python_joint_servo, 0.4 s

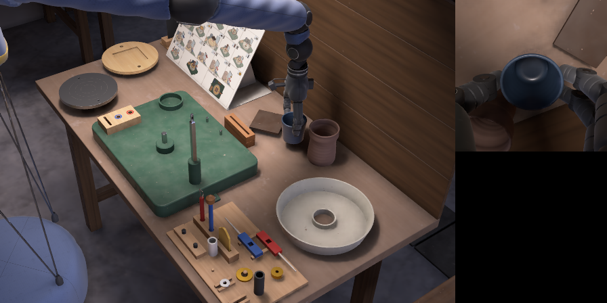R joints 89 46 -120 66 -61 10 53, 873 -562 861, 1 -1 -100, 50 87 0, 68, tips 0 -45 177, 15 45 178, -15 45 178. Torso joints 843. Base. Camera -169 -1779 2106, 41 63 -65, 84 -55 0
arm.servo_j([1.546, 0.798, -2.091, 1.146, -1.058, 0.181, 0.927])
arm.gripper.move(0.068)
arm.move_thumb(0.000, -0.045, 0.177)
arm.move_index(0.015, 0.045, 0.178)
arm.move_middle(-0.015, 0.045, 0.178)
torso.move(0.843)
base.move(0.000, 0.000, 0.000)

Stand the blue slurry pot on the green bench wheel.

arm.servo_j([1.612, 0.853, -2.048, 1.373, -1.142, 0.100, 1.066])
arm.gripper.move(0.053)
arm.move_thumb(0.000, -0.034, 0.175)
arm.move_index(0.015, 0.036, 0.177)
arm.move_middle(-0.015, 0.036, 0.177)
torso.move(0.849)
